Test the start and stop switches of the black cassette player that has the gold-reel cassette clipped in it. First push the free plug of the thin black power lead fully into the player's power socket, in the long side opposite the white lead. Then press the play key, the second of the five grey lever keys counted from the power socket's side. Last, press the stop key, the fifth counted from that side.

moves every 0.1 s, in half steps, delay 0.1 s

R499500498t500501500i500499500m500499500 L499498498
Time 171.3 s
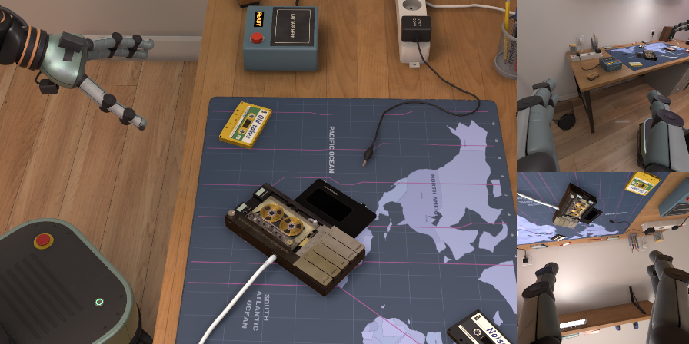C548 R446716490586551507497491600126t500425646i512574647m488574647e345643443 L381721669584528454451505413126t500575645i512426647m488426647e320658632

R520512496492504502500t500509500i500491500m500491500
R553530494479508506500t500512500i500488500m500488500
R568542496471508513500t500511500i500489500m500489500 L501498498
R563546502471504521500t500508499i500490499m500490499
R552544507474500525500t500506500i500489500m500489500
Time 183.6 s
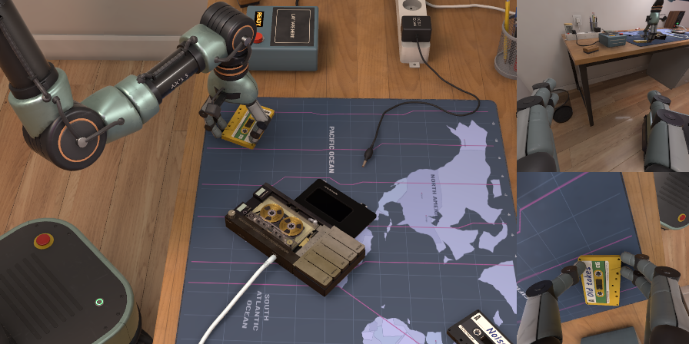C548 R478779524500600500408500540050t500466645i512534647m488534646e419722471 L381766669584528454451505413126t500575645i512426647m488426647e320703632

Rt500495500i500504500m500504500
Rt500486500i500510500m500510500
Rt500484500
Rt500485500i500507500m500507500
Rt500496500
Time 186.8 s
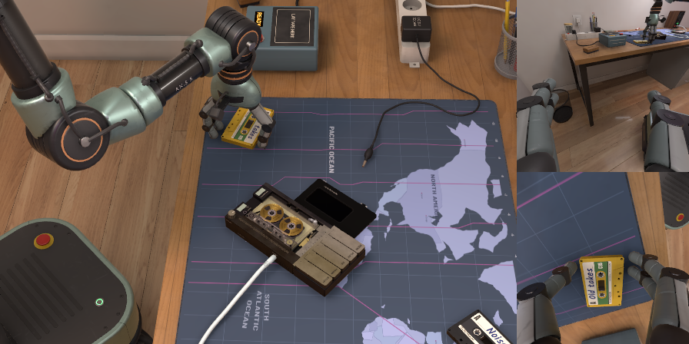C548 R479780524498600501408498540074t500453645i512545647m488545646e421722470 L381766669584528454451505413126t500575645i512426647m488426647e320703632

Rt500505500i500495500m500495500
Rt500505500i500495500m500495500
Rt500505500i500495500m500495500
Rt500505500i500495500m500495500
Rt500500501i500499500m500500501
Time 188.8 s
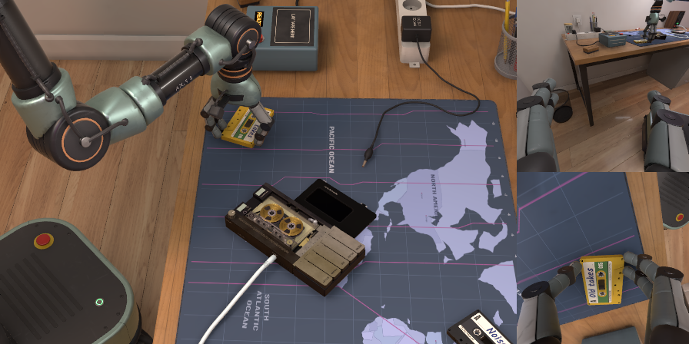C548 R479778524498600501408498540059t500461645i512537647m488537647e421721470 L381766669584528454451505413126t500575645i512426647m488426647e320703632

R499484498
hold
hold
hold
R506488494500514500500
R515478487500530500500
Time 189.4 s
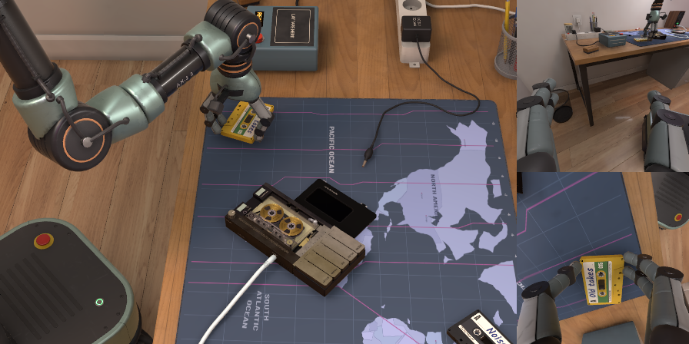C548 R479776524498600501409498541059t500461645i512537647m488537647e422721469 L381766669584528454451505413126t500575645i512426647m488426647e320703632

R518480484500534500500
R518486484500536500500
R516490483500536500500
R516492485502536499500
R516494485500536500500
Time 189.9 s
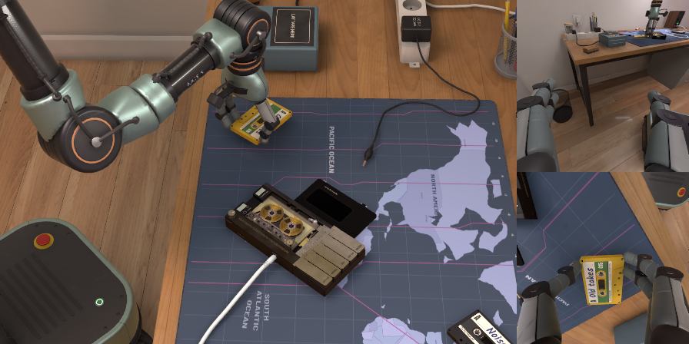C548 R484772520499600501427498568059t500461645i512537647m488537647e427718464 L381766669584528454451505413126t500575645i512426647m488426647e320703632

R518496482500534500500
R518496484500534500500
R516496485500536500500
R516496485500536500500
R516496485502534499500
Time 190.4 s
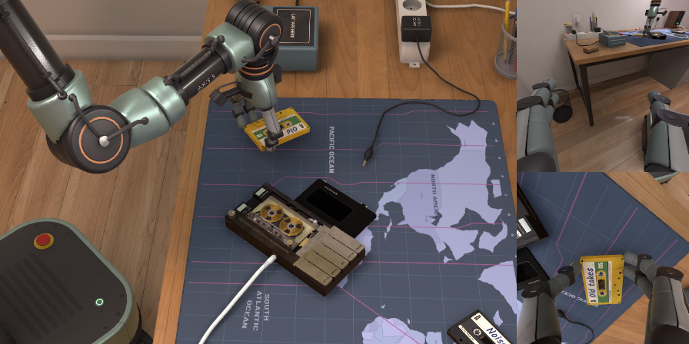C548 R489771516499600502455498589059t500461645i512537647m488537647e431715461 L381766669584528454451505413126t500575645i512426647m488426647e320703632

R518496482502534499500
R516498483500536500500
R516498485500536500500
R517496487500534500500
R518496484499534498500
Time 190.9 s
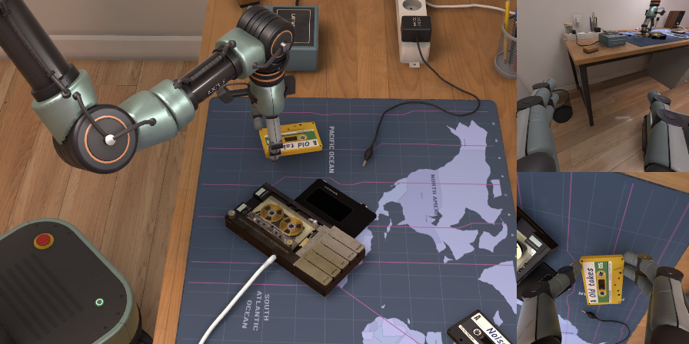C548 R494771512499600502487498599059t500461645i512537647m488537647e434712458 L381765669584528454451505413126t500575645i512426647m488426647e320703632

R516498485499534498500
R516500485500536500500
R516500485500536500500
R516498485500536500500
R516498485500534500500
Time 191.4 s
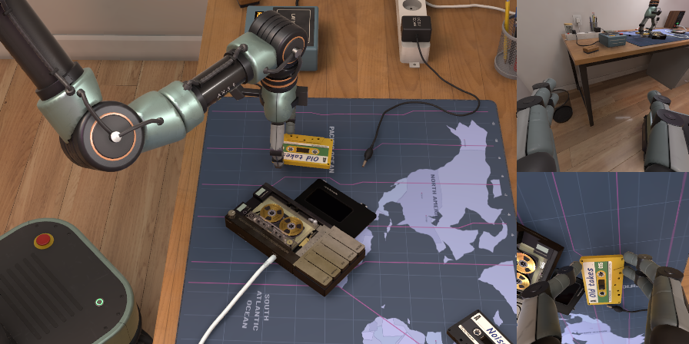C548 R499771508500600502520498598059t500461645i512537647m488537647e437710457 L381766669584528454451505413126t500575645i512426647m488426647e320703632

R516500485500534500500
R518500484501536498500
R516500485501536498500
R516502483500534500500
R516502485500534500500
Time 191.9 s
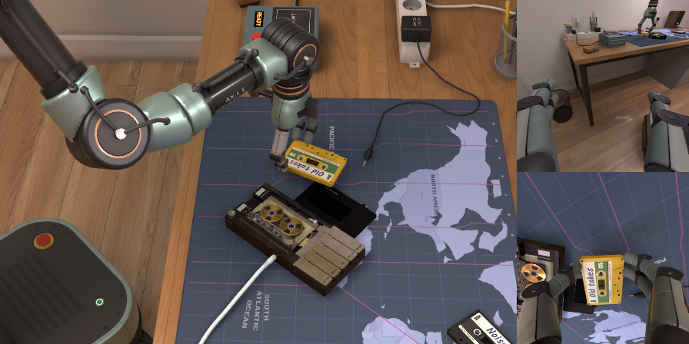C548 R504772504502600502552498586059t500461645i512537647m488537647e439708456 L381765669584528454451505413126t500575645i512426647m488426647e320703632

R516502485500536500500
R518502484500536500500
R516504485500534500500
R516510485499536498500
R514512485499534498500
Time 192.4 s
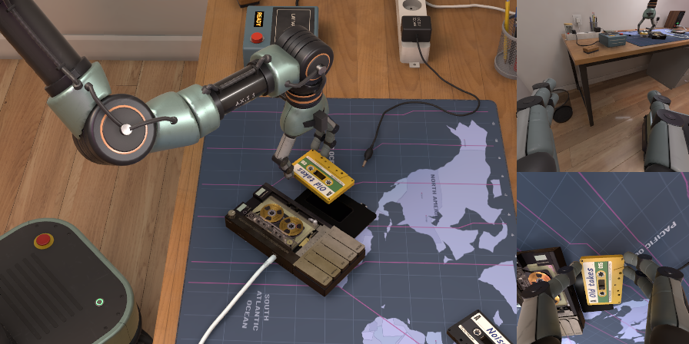C548 R509773500502600501577498564059t500461645i512537647m488537647e442707456 L381766669584528454451505413126t500575645i512426647m488426647e320703632

R508508491500520500500
R503502497500506500500
hold
R498498499
hold
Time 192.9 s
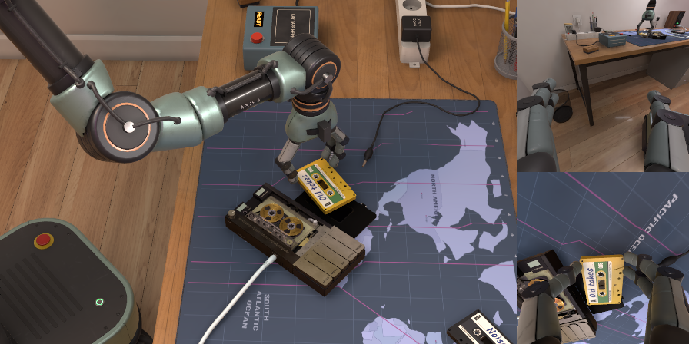C548 R511775499502600501585498553059t500461645i512537647m488537647e442707457 L381766669584528454451505413126t500575645i512426647m488426647e320703632

R499508496
R500516494500498500500
R500518494
R499514498
hold
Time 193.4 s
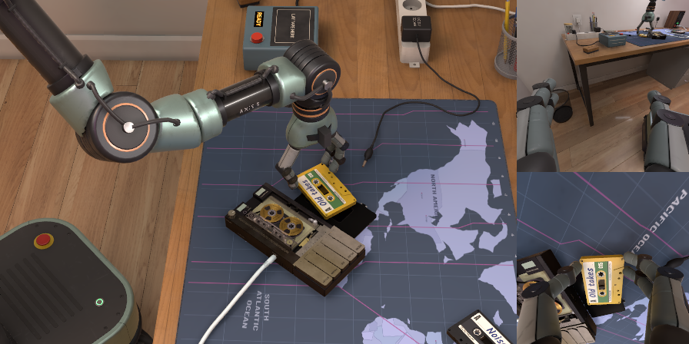C548 R511779498502600501584498554059t500461645i512537647m488537647e442708459 L381766669584528454451505413126t500575645i512426647m488426647e320703632

R498500499
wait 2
Rt500509499i500493499m500493499
Rt500503500i500498500m500498500
Rt500499500i500501500m500501500
Rt500498500i500502500m500502500
Rt500497500i500503500m500503500
Rt500496500i500504500m500504500
Rt500492500i500508500m500509500
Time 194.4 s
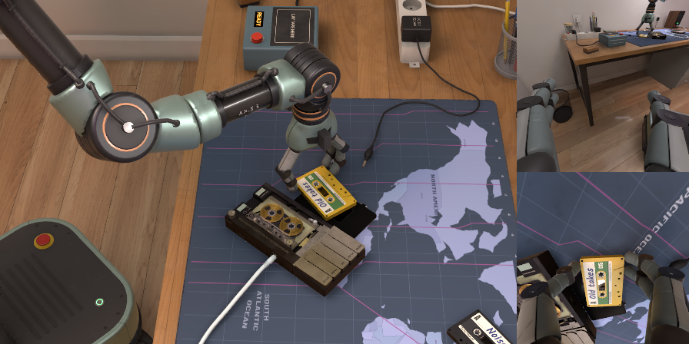C548 R511779498502600501584498554065t500458645i512540647m488540647e442708459 L381766669584528454451505413126t500575645i512426647m488426647e320703632

Rt500494500i500507500m500507500
hold
hold
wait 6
R498496501
R498478501
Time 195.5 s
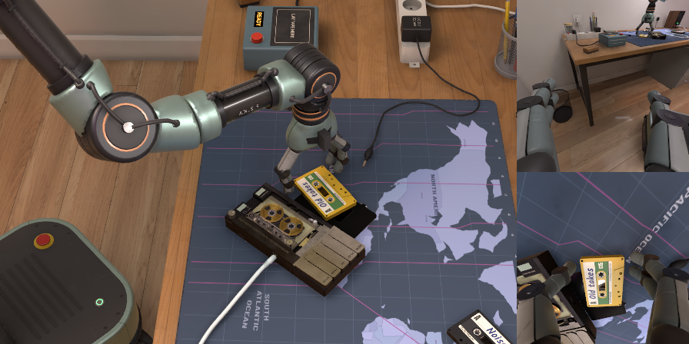C548 R511779498502600501584498554078t500452645i512547647m488547647e442708459 L381766669584528454451505413126t500575645i512426647m488426647e320703632

R499460498
R499454498
R499456498
R498472499
R498490499
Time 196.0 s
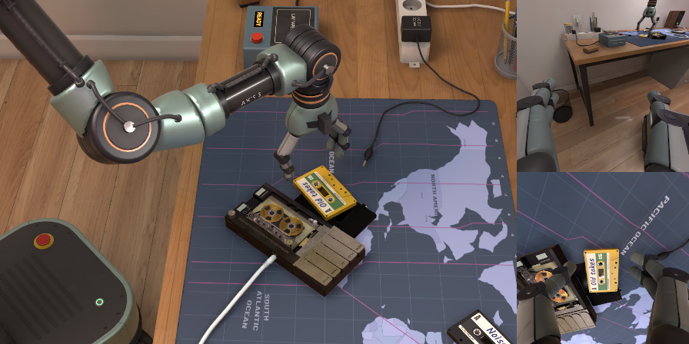C548 R511769498502600501584498554078t500452645i512547647m488547647e443705454 L381765669584528454451505413126t500575645i512426647m488426647e320703632

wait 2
Rt500498500i500502500m500502500
Rt500492502i500508501m500508501
Rt500485502i500517501m500517501
Rt500478500i500522500m500523500
Rt500484499m500517499
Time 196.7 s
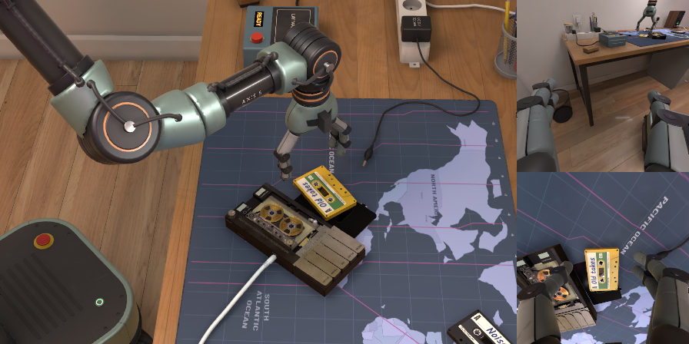C548 R511769498502600501584498554102t500440647i512559648m488559648e443705454 L381765669584528454451505413126t500575645i512426647m488426647e320703632

Rt500491499i500511499m500511499
Rt500495499i500505499m500504499
hold
hold
R512494505502514499500t500509500i500492500m500492500
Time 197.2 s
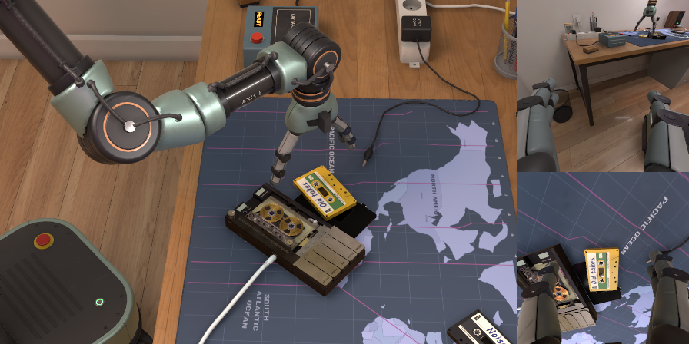C548 R511769498502600501584498554126t500425646i512574647m488574647e443705454 L381765669584528454451505413126t500575645i512426647m488426647e320703632

R524490511504530501500t500512500i500488500m500488500
R528492517504534501500t500511500i500489500m500489500
R528496517504534501500t500508499i500490499m500489499
R527498515504536501500t500507500i500489500m500489500
R527498515504536501500t500506500i500489500m500489500
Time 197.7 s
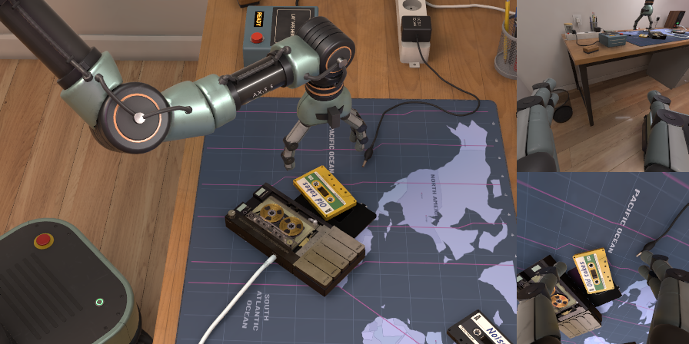C548 R518768502502600504596497529101t500439646i512558647m488557647e448705462 L382766669584528454451505413126t500575645i512426647m488426647e320703632

R527498515504536501500t500506500i500488500m500488500
R527500515504534499500t500507500i500489497m500488496
R527500515504534499500t500507499i500489492m500488491
R526500515504534501500t500508500i500487486m500487485
R527500515504536501500t500509497i500488487m500489488
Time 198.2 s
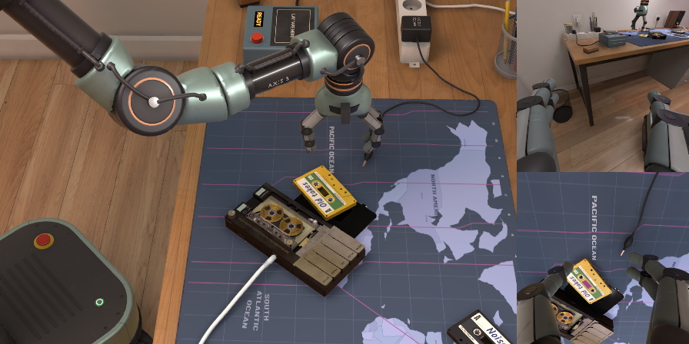C548 R526769507502600507600498496072t500450646i512539642m488538641e452704470 L381766669584528454451505413126t500575645i512426647m488426647e320703632

R528502517504534499500t500509493i500489492m500490493
R526502517504534499500t500509490i500490497m500490498
R526504515504534501500t500512487i500494499m500494499
R526506515504534501500t500511490i500494499m500494499
R525508513504532499500t500509494i500495499
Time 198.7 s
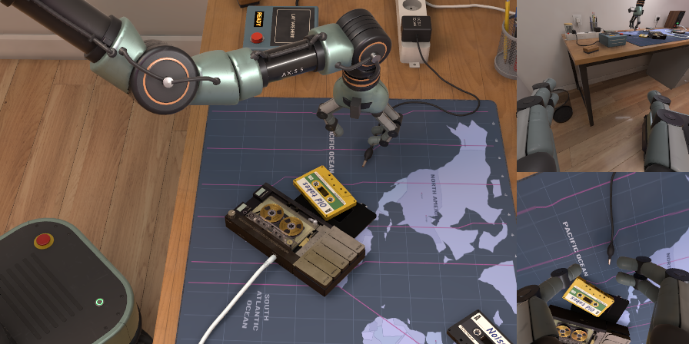C548 R534770511504599510593500464040t500467633i512524631m488524631e457700480 L381766669584528454451505413126t500575645i512426647m488426647e320703632

R514506506502520499500t500506498m500497500
R503502503502508499500t500505500i500498500
Rt500504500i500501500m500501500
Rt500505499i500499499m500499499
R499500496t500504500i500500501m500499500
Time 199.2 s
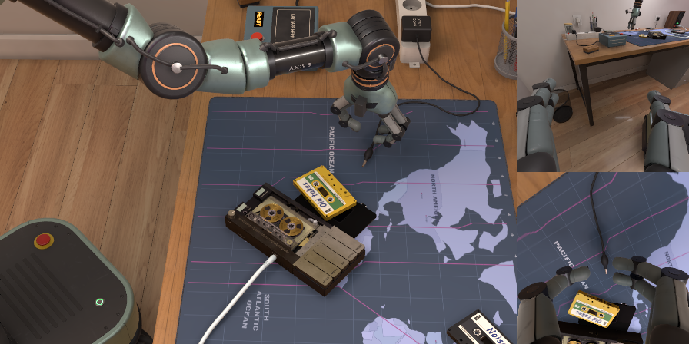C548 R537771513506599511588500452028t500476629i512521630m488521630e458699482 L381766669584528454451505413126t500575645i512426647m488426647e320703632

R502514499500496500500t500501500i500498500m500498500
R502528501500490500500t500501501i500500501m500500501
R502536501500488500500
R502534501499490498500
R501526502
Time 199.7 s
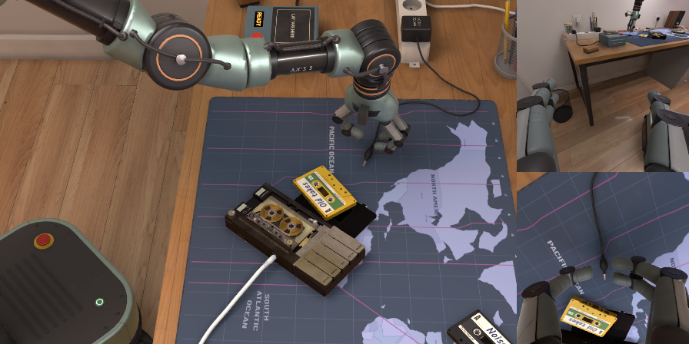C548 R538778513505599512591500458024t500479630i512520631m488520631e461696488 L381766669584528454451505413126t500575645i512426647m488426647e320703632

R498518499500498500500
R498516499
R498514499
hold
R498500499
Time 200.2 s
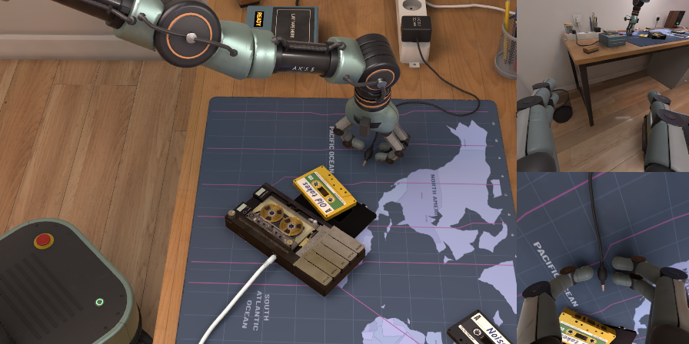C548 R538784514505599512592500460024t500479630i512520631m488520631e464692493 L381766669584528454451505413126t500575645i512426647m488426647e320703632

R496498499
hold
hold
hold
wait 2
R493496498
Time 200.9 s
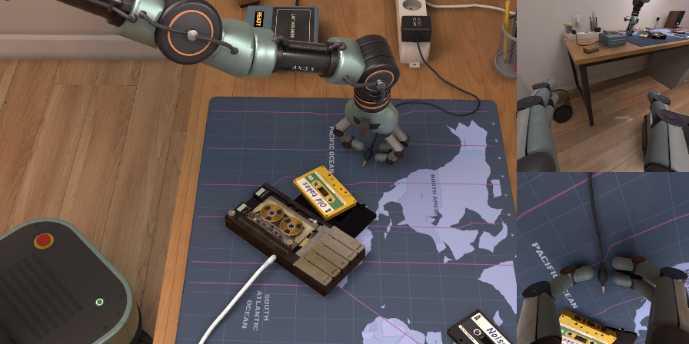C548 R538784514505599512592500460024t500479630i512520631m488520631e464692493 L381766669584528454451505413126t500575645i512426647m488426647e320703632

hold
hold
hold
hold
Rt500505500i500495500m500495500
hold
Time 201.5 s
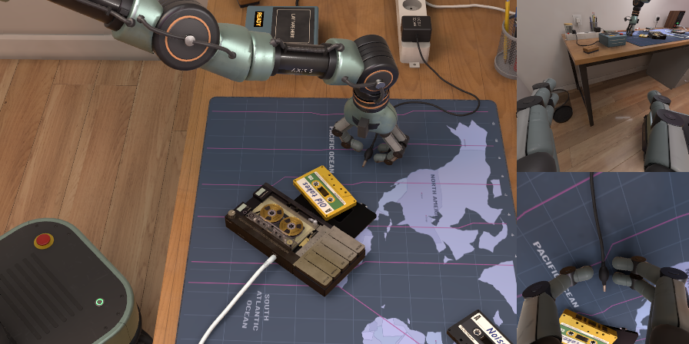C548 R537784514505599512592500460022t500480630i512519631m488519631e463694492 L381766669584528454451505413126t500575645i512426647m488426647e320703632

Ri500495500m500495500
Rt500503500i500495500m500494500
Rt500503500i500495500m500495500
Rt500503500i500494500m500494500
Rt500504500i500494500m500497500
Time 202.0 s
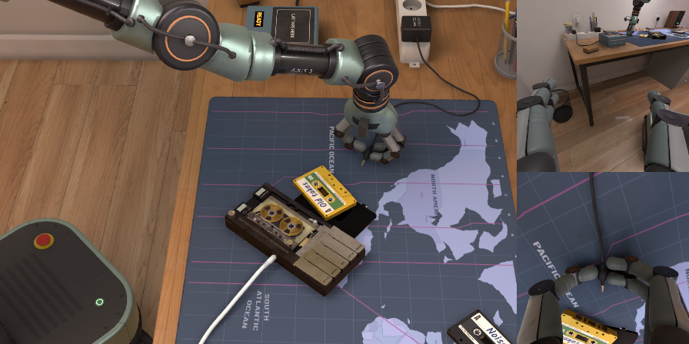C548 R537784514505599512592500460009t500486630i512511631m488512631e463694492 L381766669584528454451505413126t500575645i512426647m488426647e320703632

Rt500499499i500494499m500500499
Rt500501499i500499499m500498499
Rt500504497i500497498m500495498
Rt500507496i500496497m500493497
Rt500506497i500496498m500494498
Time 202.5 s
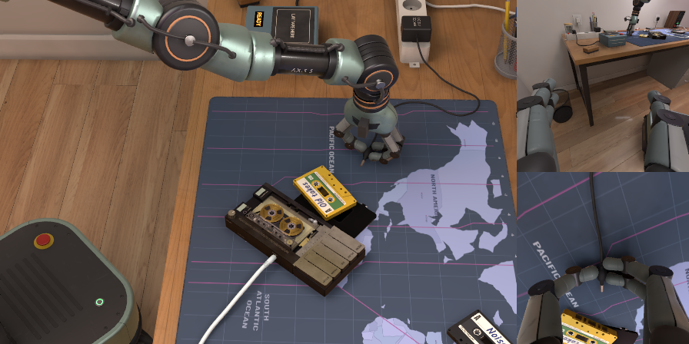C548 R537784514505599512592500460006t500486629i512508631m488510631e463694492 L381766669584528454451505413126t500575645i512426647m488426647e320703632

hold
hold
R498490499t500508496i500494497m500493496
R498482499t500511493i500491495m500490494
R498478499t500512493m500489494
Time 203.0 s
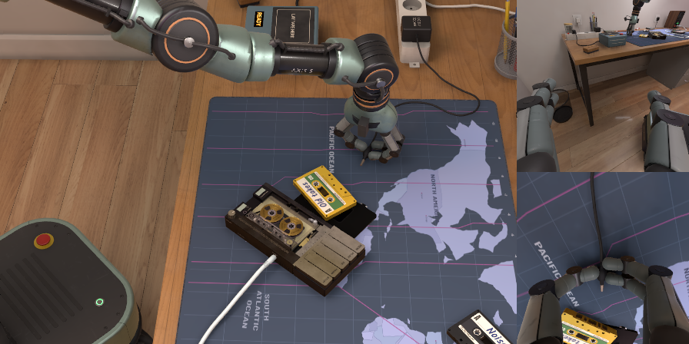C548 R537782514505599512592500460005t500487629i512507630m488510631e462695490 L381766669584528454451505413126t500575645i512426647m488426647e320703632

R498480499
R498478499
R497480497
R497486497
hold
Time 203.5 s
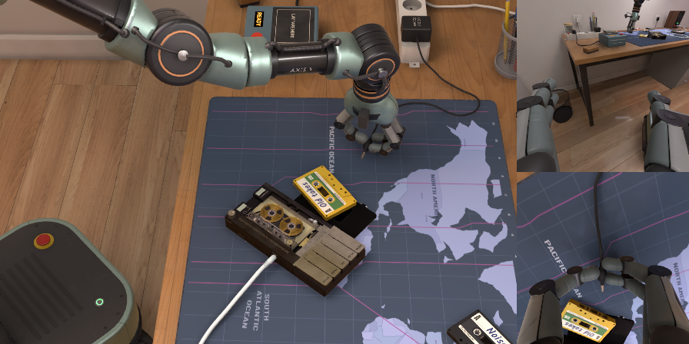C548 R537778514505599512592500460004t500487629i512507630m488510631e460697487 L381766669584528454451505413126t500575645i512426647m488426647e320703632

hold
hold
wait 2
R500498500
hold
R500498500
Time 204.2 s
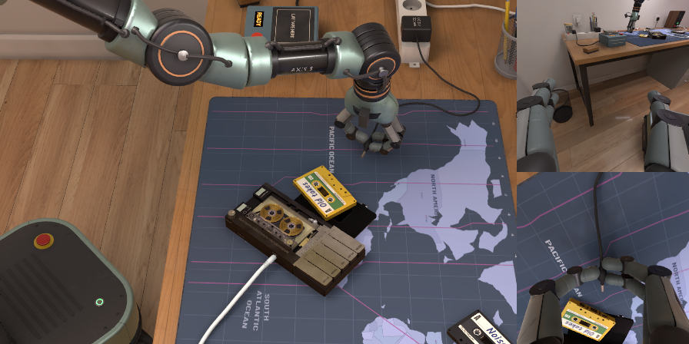C548 R537778514505599512592500460004t500487629i512507630m488510631e461697487 L381766669584528454451505413126t500575645i512426647m488426647e320703632

hold
hold
R479492473498510501500
R460488445496518501500
R448492432497520503500t500512493i500491495m500488494
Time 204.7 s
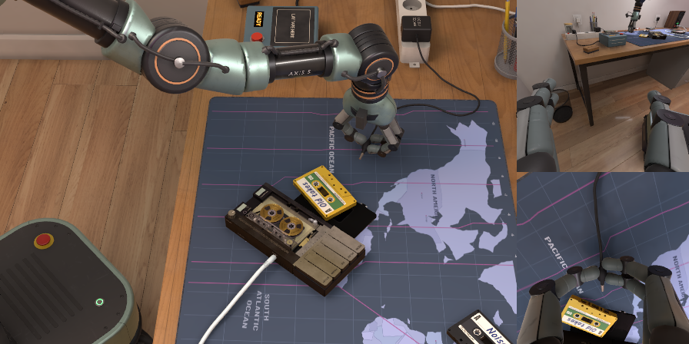C548 R534777508505599509589500454004t500487629i512507630m488510631e456701479 L382766669584528454451504413126t500575645i512426647m488426647e320703632

R449496434497522503500t500514491i500490494m500487493
R449502434497522503500t500515490i500488493m500486492
R451504435497522503500i500489493
R452508437497522503500t500514491i500490494m500487493
R452514439497520503500t500512493i500492495m500489494
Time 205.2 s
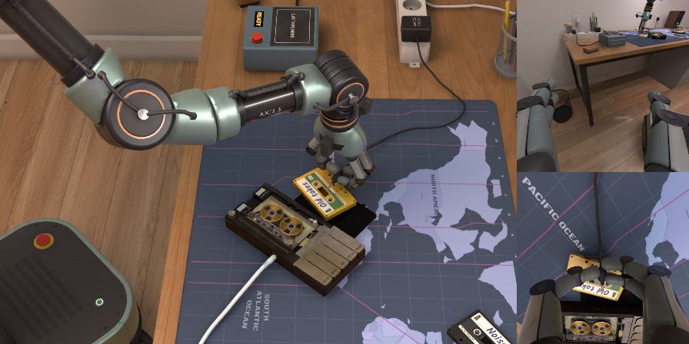C548 R520778491505600505577500437004t500487629i512507630m488510631e446703456 L381766669584528454451505413126t500575645i512426647m488426647e320703632

R469510461497512503500
R487502485
hold
hold
R502504493
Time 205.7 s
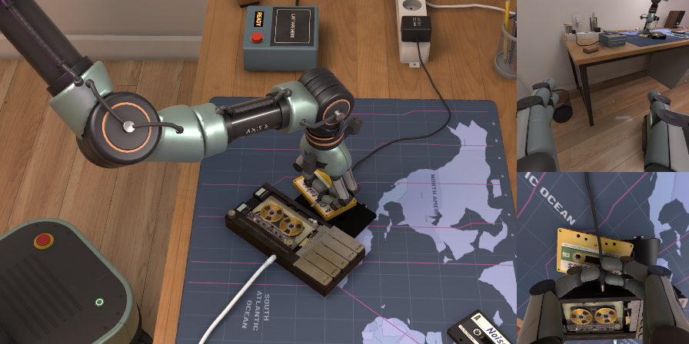C548 R517779486503600503574500433004t500487630i512507630m488510631e444702451 L382766669584528454451505413126t500575645i512426647m488426647e320703632

R502508485
R498506486
R495502489
R494500494
R492498494
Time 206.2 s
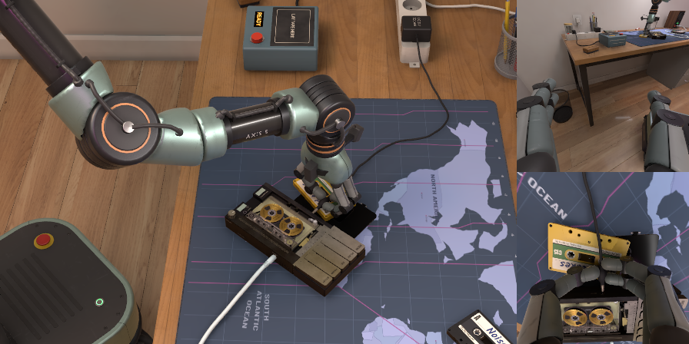C548 R516781483503600503574500433004t500487630i512507630m488510631e444702450 L381765669584528454451505413126t500575645i512426647m488426647e320703632

hold
Ri500491494
Rt500514491i500490494m500487493
Rt500515490i500488493m500486492
Rt500516490
Rt500510493i500494495m500491494
Rt500500498i500505499m500502498
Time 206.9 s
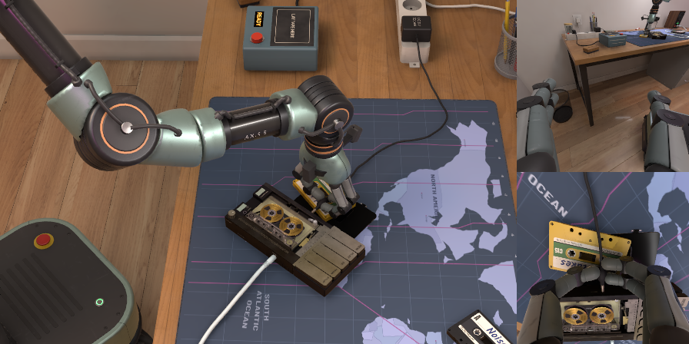C548 R516781483503600503574500433004t500487630i512507630m488510631e443702450 L381766669584528454451505413126t500575645i512426647m488426647e320703632

Rt500492500i500512500m500509499
Rt500491501i500513501m500510500
Rt500492501i500510501m500509501
R500498500500500500500t500497500i500504500m500504500
Rm500501500
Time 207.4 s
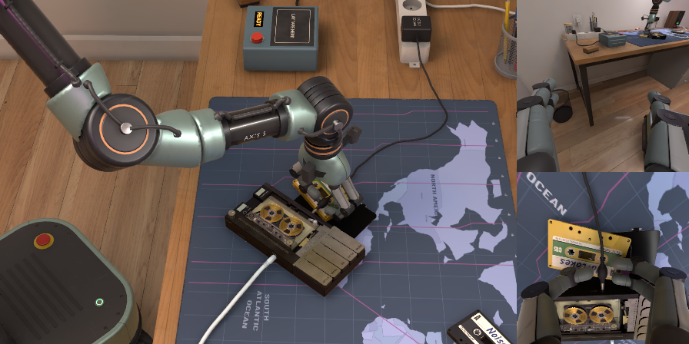C548 R516781482503600503574500433025t500478630i512520631m488520631e443702450 L381765669584528454451505413126t500575645i512426647m488426647e320703632

hold
hold
hold
R498498499
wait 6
R498496499
R498482501
R500466500
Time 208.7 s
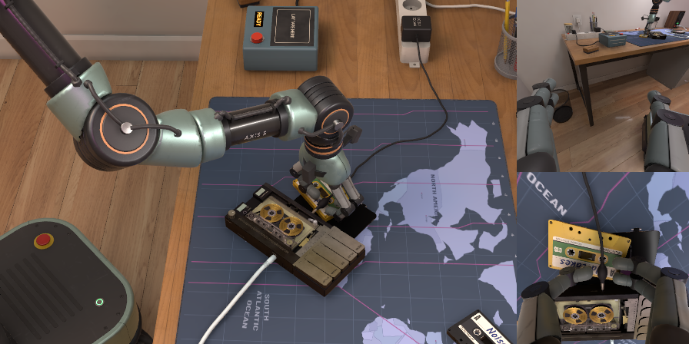C548 R516780483503600503574500433024t500479629i512520630m488520631e443701449 L382765669584528454451505413126t500575645i512426647m488426647e320703632

R499460498
R498460499
R498460499
R498464499
R498476501
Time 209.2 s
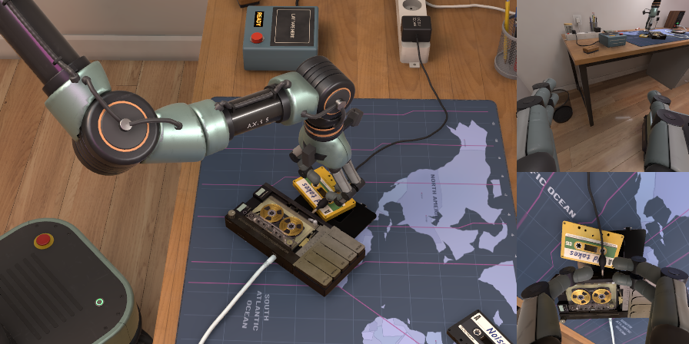C548 R516769482503600503574500433024t500479629i512520630m488520631e445696443 L381765669584528454451505413126t500575645i512426647m488426647e320703632

hold
hold
R499498498
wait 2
Rt500497503i500503503m500503503
Rt500478510i500522511m500522511
Rt500448509i500553511m500553511
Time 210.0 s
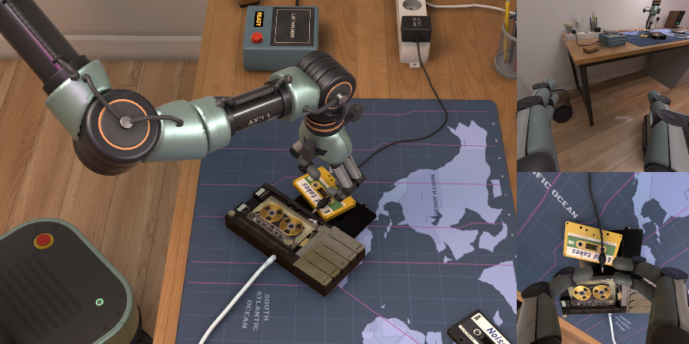C548 R516768482503600503574500433028t500477631i512522632m488522633e445695443 L381765669584528454451505413126t500575645i512426647m488426647e320703632

Rt500431496i500571497m500571497
Rt500442486i500560486m500559486
hold
hold
hold
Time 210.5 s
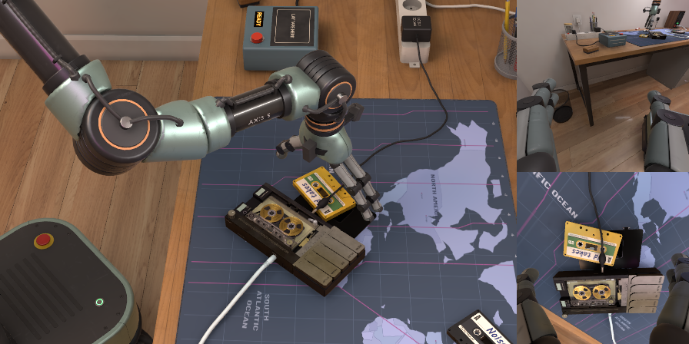C548 R516768482503600503574500433126t500400627i512600630m488599630e445695443 L381765669584528454451505413126t500575645i512426647m488426647e320703632

hold
R494496495500486500500t500509508i500491506m500490506
R489492491498470501500t500512510i500487508m500487508
R488492489498466501500t500512510i500488508m500487509
R488494489500466500500t500513510i500489507m500489508
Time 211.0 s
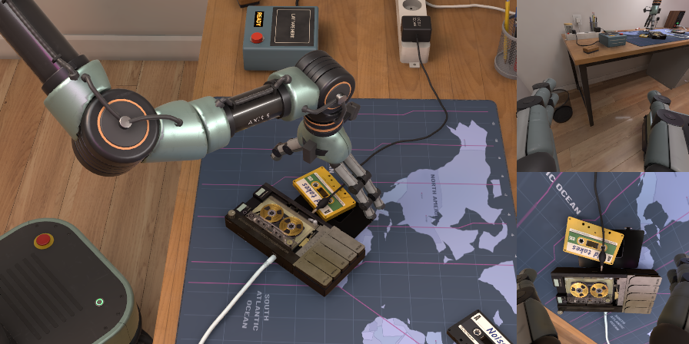C548 R515768481502600503583499444126t500407634i512593635m488591636e445693441 L381765669584528454451505413126t500575645i512426647m488426647e320703632

R489494491500466500500t500506504m500494504
R489494491498466501500t500507504i500493504m500494504
R490494488498466501500i500494504
R488496489500466500500t500507504i500496502m500494503
R489496491500466500500t500501501m500499501
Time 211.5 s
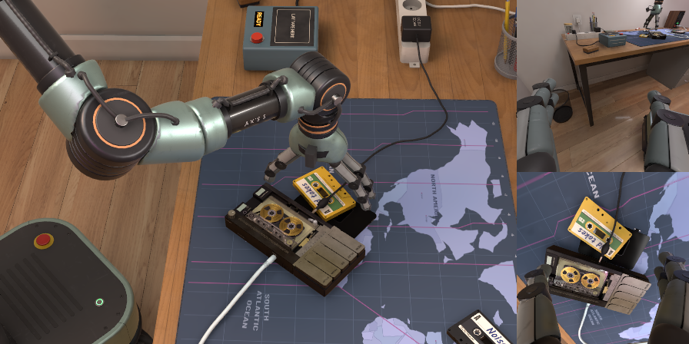C548 R512767479501600502596499473126t500418641i512582642m488581643e445690437 L381765669584528454451505413126t500575645i512426647m488426647e320703632

R489496491500466500500t500505502i500495502m500494502
R488496489500466500500t500498499i500500501m500501499
R488496489498466499500
R489496491498468501500
R489496491500466500500
